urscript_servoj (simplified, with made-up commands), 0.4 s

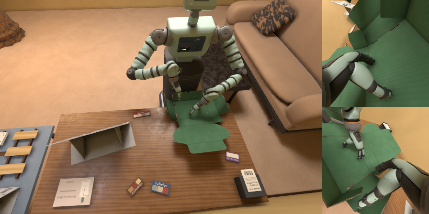R joints 42 49 -40 138 79 -117 94, 381 -131 923, -8 -4 -100, 94 33 -9, 81, tips 13 -11 103, 18 89 104, 3 90 105. L joints 50 36 -61 96 69 -56 14, 458 19 780, 2 -2 -100, -43 90 -2, 81, tips 14 6 103, 18 -89 104, 4 -90 105. Torso joints 243. Base. Camera 1025 -322 1769, -54 7 -84, 10 99 2
right: servoj([0.7314, 0.8530, -0.7026, 2.4160, 1.3750, -2.0426, 1.6324])
right: rq_move(0)
right: set_thumb([0.013, -0.011, 0.103])
right: set_index([0.018, 0.089, 0.104])
right: set_middle([0.003, 0.090, 0.105])
left: servoj([0.8722, 0.6227, -1.0688, 1.6723, 1.2029, -0.9725, 0.2440])
left: rq_move(0)
left: set_thumb([0.014, 0.006, 0.103])
left: set_index([0.018, -0.089, 0.104])
left: set_middle([0.004, -0.090, 0.105])
set_torso([0.243])
set_base([0.000, 0.000, 0.0000])

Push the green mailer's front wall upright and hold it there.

right: servoj([0.7810, 0.5782, -1.0544, 2.4189, 1.2996, -2.4816, 2.3258])
right: rq_move(1)
right: set_middle([0.003, 0.090, 0.106])
left: servoj([0.8735, 0.6140, -1.0791, 1.6547, 1.2083, -0.9803, 0.2407])
left: rq_move(1)
left: set_index([0.017, -0.089, 0.104])
left: set_middle([0.005, -0.085, 0.107])
set_base([0.000, 0.000, -0.0001])
